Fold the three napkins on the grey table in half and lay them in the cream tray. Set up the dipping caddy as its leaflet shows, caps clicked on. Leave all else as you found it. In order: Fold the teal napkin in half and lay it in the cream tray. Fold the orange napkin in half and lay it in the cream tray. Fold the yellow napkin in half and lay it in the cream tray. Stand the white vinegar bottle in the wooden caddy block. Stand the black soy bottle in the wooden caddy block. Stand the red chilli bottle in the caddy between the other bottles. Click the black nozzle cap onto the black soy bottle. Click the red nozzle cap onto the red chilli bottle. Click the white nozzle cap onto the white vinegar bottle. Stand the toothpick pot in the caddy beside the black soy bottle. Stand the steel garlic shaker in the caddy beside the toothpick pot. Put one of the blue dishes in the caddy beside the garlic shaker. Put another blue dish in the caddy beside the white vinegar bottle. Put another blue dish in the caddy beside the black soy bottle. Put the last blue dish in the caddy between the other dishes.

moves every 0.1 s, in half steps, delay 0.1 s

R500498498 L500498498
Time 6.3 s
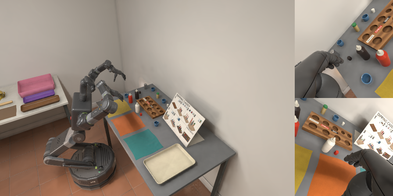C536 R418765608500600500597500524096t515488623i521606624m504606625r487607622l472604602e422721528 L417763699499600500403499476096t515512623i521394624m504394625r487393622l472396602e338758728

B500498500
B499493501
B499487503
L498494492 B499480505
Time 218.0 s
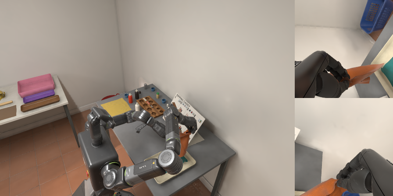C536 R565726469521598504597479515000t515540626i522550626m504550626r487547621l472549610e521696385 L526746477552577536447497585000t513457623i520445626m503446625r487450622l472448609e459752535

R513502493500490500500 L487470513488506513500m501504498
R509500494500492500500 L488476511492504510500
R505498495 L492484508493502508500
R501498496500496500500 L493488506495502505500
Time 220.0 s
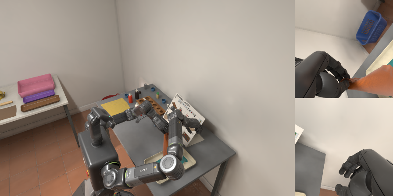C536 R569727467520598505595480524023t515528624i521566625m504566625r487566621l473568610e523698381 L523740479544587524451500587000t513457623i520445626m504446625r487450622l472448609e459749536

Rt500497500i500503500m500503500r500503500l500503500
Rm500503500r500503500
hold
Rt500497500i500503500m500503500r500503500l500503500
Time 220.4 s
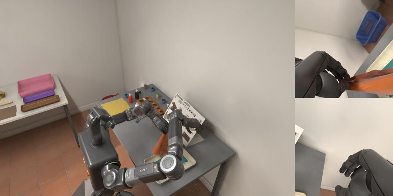C536 R569727467520598505595480524028t515525624i521569625m504569625r487569621l473571610e522698381 L523740479544587524451500587000t513457623i520445626m504446625r487450622l472448609e459749536

Rm500502500
hold
hold
hold
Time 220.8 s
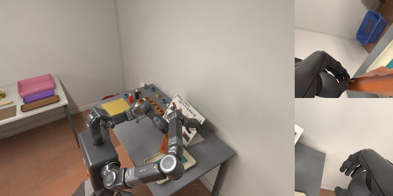C536 R569727467520598505595480524033t514523624i521571625m504571625r487572621l473574610e522698381 L523740479544587524451500587000t513457623i521445626m504446625r487450622l472448609e459749536

hold
hold
hold
hold
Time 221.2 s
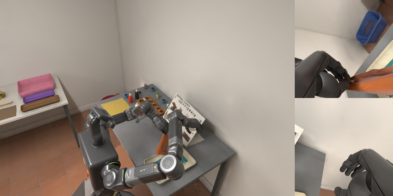C536 R569727467520598505595480524033t514523624i521572625m504571625r487572621l473574610e522698381 L523740479544587524451500587000t513457623i520445626m504446625r487450622l472448609e459749536

hold
hold
hold
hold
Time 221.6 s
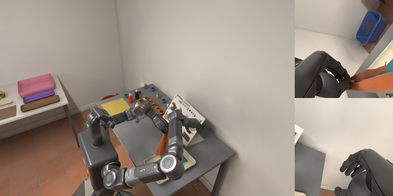C536 R569727467520598505595480524033t514523624i521572625m504571625r487572621l473574610e522698381 L523740479544587524451500587000t513457623i520445626m504446625r487450622l472448609e459749536

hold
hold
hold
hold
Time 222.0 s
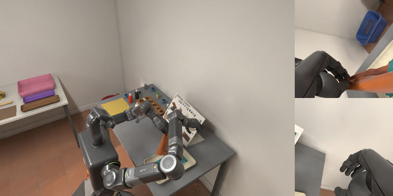C536 R569727467520598505595480524033t514523624i521572625m504571625r487572621l473574610e522698381 L523740479544587524451500587000t513457623i521445626m504446625r487450622l472448609e459749536

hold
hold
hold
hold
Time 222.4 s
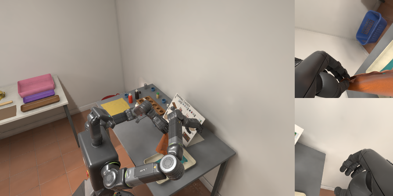C536 R569727467520598505595480524033t514523624i521572625m504571625r487572621l473574610e523698381 L523740479544587524451500587000t513457623i520445626m504446625r487450622l472448609e459749536

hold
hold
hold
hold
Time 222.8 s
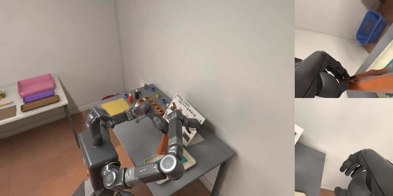C536 R569727467520598505595480524033t514523624i521572625m504571625r487572621l473574610e523698381 L523740479544587524451500587000t513457623i520445626m504446625r487450622l472448609e459749536

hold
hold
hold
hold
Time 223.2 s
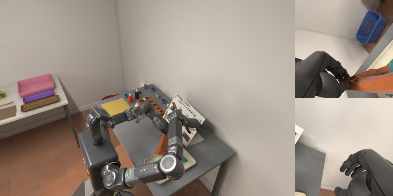C536 R569727467520598505595480524033t514523624i521572625m504571625r487572621l473574610e522698381 L523740479544587524451500587000t513457623i520445626m504446625r487450622l472448609e459749536

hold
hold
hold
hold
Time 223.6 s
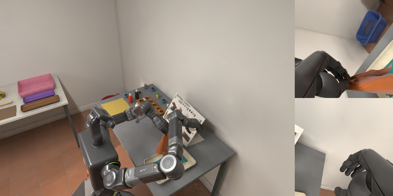C536 R569727467520598505595480524033t514523624i521572625m504571625r487572621l473574610e522698381 L523740479544587524451500587000t513457623i520445626m504446625r487450622l472448609e459749536

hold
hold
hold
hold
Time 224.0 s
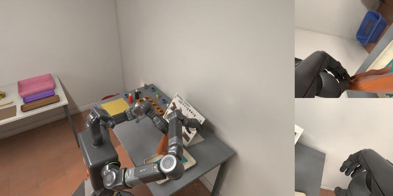C536 R569727467520598505595480524033t514523624i521572625m504571625r487572621l473574610e522698381 L523740479544587524451500587000t513457623i520445626m504446625r487450622l472448609e459749536

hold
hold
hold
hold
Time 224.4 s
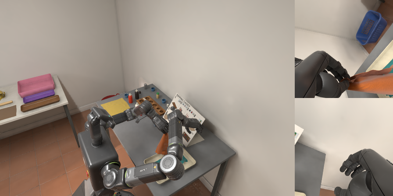C536 R569727467520598505595480524033t514523624i521572625m504571625r487572621l473574610e522698381 L523740479544587524451500587000t513457623i520445626m504446625r487450622l472448609e459749536

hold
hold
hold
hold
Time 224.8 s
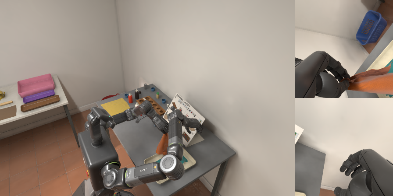C536 R569727467520598505595480524033t514523624i521572625m504571625r487572621l473574610e522698381 L523740479544587524451500587000t513457623i520445626m504446625r487450622l472448609e459749536

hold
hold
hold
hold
R498500498
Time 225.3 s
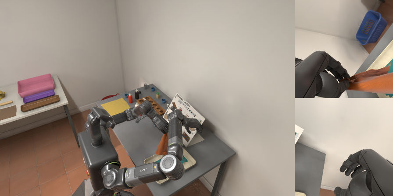C536 R569727467520598505595480524033t514523624i521572625m504571625r487572621l473574610e522698381 L523740479544587524451500587000t513457623i521445626m504446625r487450622l472448609e459749536

R497502497502500500500t501499500m500501500
R498504492506500501500
R497508488509500502500i500501500r500501500l500501500
R498514482511500504500
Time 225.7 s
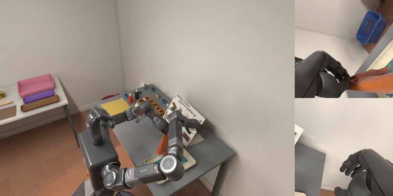C536 R569728466520598507595479524034t515522624i521572625m504572625r487572621l473574610e523699379 L523740479544587524451500587000t513457623i520445626m504446625r487450622l472448609e459749536

R499518478513500505500t500498500i500502500m500501500r500502500l500502500
R498522474518500506500i500501500r500501500 L498496500500498500500
R497524470520500506500t500498500i500502500m500502500r500502500l500502500 L498494500498496500500
R495530468524500507500 L500490502494490501500e499490504
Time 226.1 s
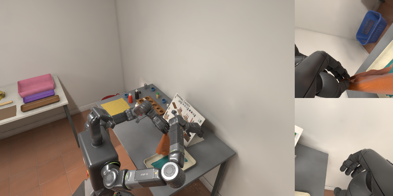C536 R569732463517597515595480522037t515521624i521573625m504573625r487574621l473576610e523703372 L523740479544587524451500587000t513457623i520445626m504446625r487450622l472448609e459749536

R495534466526500509500t500498500i500502500m500502500r500502500l500502500 L503488505492486502500e497484507
R493536467526500509500 L506484509488482503500
R491538467526500509500t500497500i500502500m500502500r500502500l500502500 L506482509486478503500
R489538470527500510500 L508478508484474503500
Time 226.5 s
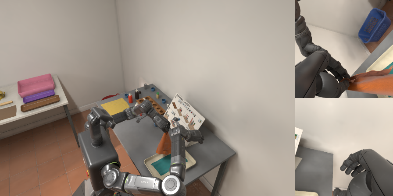C536 R568739456512594533596481518041t515519624i521575625m504575625r487576621l473578610e522714357 L524738480540589523442504582000t513457623i521445626m504446625r487450622l472448609e460746537

R487538470529500510500t500498500i500502500m500502500r500502500l500502500 L508476510482472504500e502478502
R486538472529500510500m500502500 L509474512480472504500e501476504
R482540475528500508500t500498500i500502500m500502500r500502500l500502500 L509476514480472504500e500478502
R481538478526500509500m500502500 L509476512482472504500e497474505
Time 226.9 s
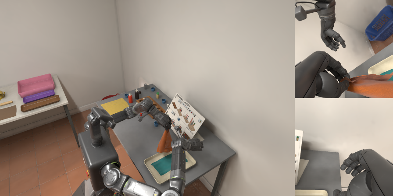C536 R566747451506586551598484515045t515517624i521577625m504577625r487578621l473580610e519723345 L526734482533593519428511569000t513457623i521445626m504446625r487450622l472448609e460742537

R481538480526500509500t500497500i500502500m500502500r500502500l500502499 L508476510482470504500e495466507
R479540480527502510500r500502500 L509474512482470504500e497468505
R478540482529502510500t500497500i500502500m500502500r500502500l500503500 L509476512482470504500
R474540483528500508500r500502500 L509476512482470504500
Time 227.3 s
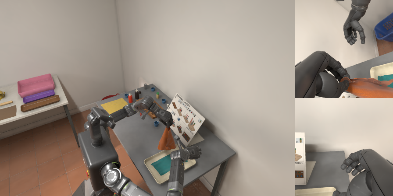C536 R563753448502577564598487512050t515514624i521579625m504579625r487580621l472581609e515728339 L528730484527595515417515554000t513457623i521445626m504446625r487450622l472448609e459737538

R472542486526500509500t500498500i500502500m500502500r500502500l500502500 L511476512480470504500
R471542488526500509500i500502500 L509474512480472504500e502474498
R469540490529500510500t500498500i500503500m500502500r500502500l500502500 L509476512482472504500e497466503
R468540493528500508500m500502500 L507478513484472503500e498468500
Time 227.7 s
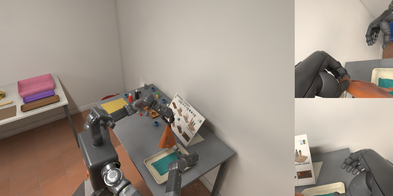C536 R558761445499564577599490510054t515512624i521581625m504581625r487582621l472584609e509734331 L530726485521597508408518534000t513457623i521445626m504446625r487450622l472448609e460734537

R466540493528500508500t500498500m500502500r500502500l500502500 L506478511484474503500e501478496
R464540496526500509500i500501500m500502500r500502500 L506482509486480503500
R463540498527500510500t500498500i500502500m500502500r500502500l500502500 L504486507490484502500
R465538499524500509500 L501490506494488501500
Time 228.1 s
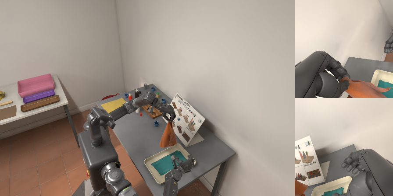C536 R552769444496548587599494508058t515510624i521583625m504584625r487584621l472586609e505738327 L532722487518598501403518516000t513457623i521445626m504446625r487450622l472448609e460729537

R466534501522500507500t500498500m500502500r500502500 L499492504496492501500
R470526503518500506500m500501500
R474520504515500505500r500501500e491532496
R479516505513500503500i500501500e486544493
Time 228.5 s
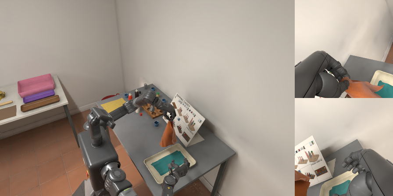C536 R545776445494535594600498507062t515508624i521585625m504586625r487586621l472588609e503743326 L533721488517599499402517510000t513457623i521445626m504446625r487450622l472448609e460728536

R482516502511500504500e482548494
R486510501509500502500e482542494
R490506500506500501500
R494502499
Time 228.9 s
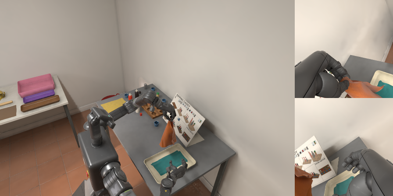C536 R542778445493527596600500508062t515508624i521586625m504586625r487586621l472588609e500751325 L533721488517599499402517510000t513457623i521445626m504446625r487450622l472448609e460728536

R496500501
hold
hold
hold
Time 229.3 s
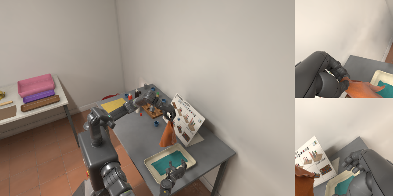C536 R542779445493526596600500508062t515508624i521586625m504586625r487586621l472588609e499752325 L533721488517599499402517510000t513457623i521445626m504446625r487450622l472448609e460728536

hold
hold
hold
R498496502
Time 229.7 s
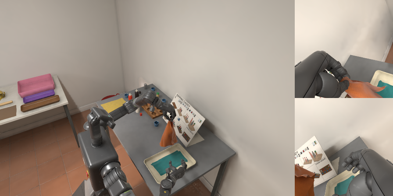C536 R542779445493526596600500508062t515508624i521586625m504586625r487586621l472588609e499752325 L533721488517599499402517510000t513457623i521445626m504446625r487450622l472448609e460728536

hold
hold
hold
hold
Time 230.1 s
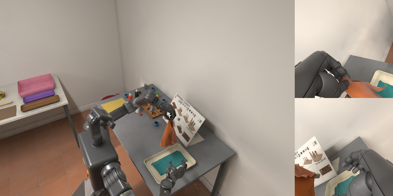C536 R542779445493526596600500508062t515508624i521586625m504586625r487586621l472588609e500752325 L533721488517599499402517510000t513457623i521445626m504446625r487450622l472448609e460728536

hold
hold
hold
hold
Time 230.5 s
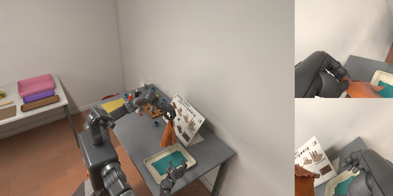C536 R542779445493526596600500508062t515508624i521586625m504586625r487586621l472588609e500752325 L533721488517599499402517510000t513457623i521445626m504446625r487450622l472448609e460728536

hold
hold
hold
hold
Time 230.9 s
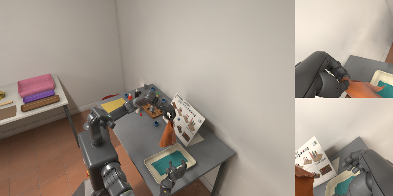C536 R542779445493526596600500508062t515508624i521586625m504586625r487586621l472588609e500752325 L533721488517599499402517510000t513457623i521445626m504446625r487450622l472448609e460728536

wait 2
R495494505500502500500
R492488512t500502500i500498500m500498500r500498500l500498500
R489478523500506500500t501506500i500497500m500499500e509520512
R485470534498508500500t500503500m500498500r500498500e515530521
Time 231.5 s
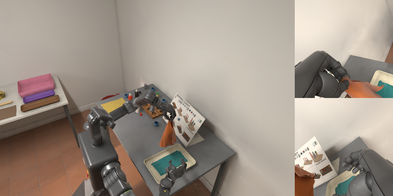C536 R541777447495526596600500506059t515510624i521584625m504585625r487585621l472586609e500754326 L533721488517599499402517510000t513457623i521445626m504446625r487450622l472448609e460728536

R481468543498510500500t500502500r500496500l500497500
R482464549498512498500t500506500i500496500m500497500r500494500l500495500
R483468553496514499500t500504500i500495500m500495500r500496500
R485470554496514501500t500502500i500498500m500499500r500496500l500496500
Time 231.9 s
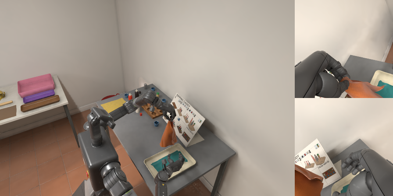C536 R539771456502528596600500498050t515515624i521580625m504582625r487580621l472582609e506762334 L533721488517599499402517510000t513457623i521445626m504446625r487450622l472448609e460728536

R487476554498512500500t500506500i500496500m500498500r500496500l500497500
R491482553498512500500t500503500i500496500m500495500r500496500l500496500
R493486553498512500500t500504500i500495500r500496500l500496500
R494488555498512498500t500503500i500495500m500495500r500495500l500496500e530536581
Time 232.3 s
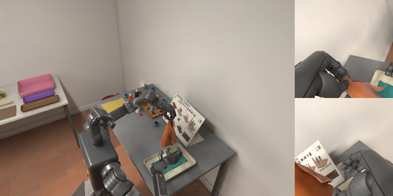C536 R538768466510529595599501490042t515519624i521576625m504577625r487575621l472577609e513771348 L533721488517599499402517510000t513457623i521445626m504446625r487450622l472448609e460728536

R497494550498512498500t500503500i500495500m500495500l500497500
R497498544498510498500t500501500i500499500m500499500r500497500l500497500
R499498531498508500500t500506499i500497499m500498499
R498500521498506500500t500499500i499500500m500499500
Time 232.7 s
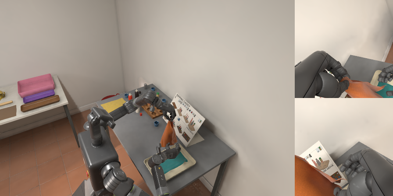C536 R538768474516530594599500483036t515521624i521572625m504573625r487571621l472574609e516775358 L533721488517599499402517510000t513457623i521445626m504446625r487450622l472448609e460728536

Rt500504500i500498500m500498500
Rt500499501i500500501
R498496500t500503500i500499500
Rt500499500m500499500
hold
R498498502
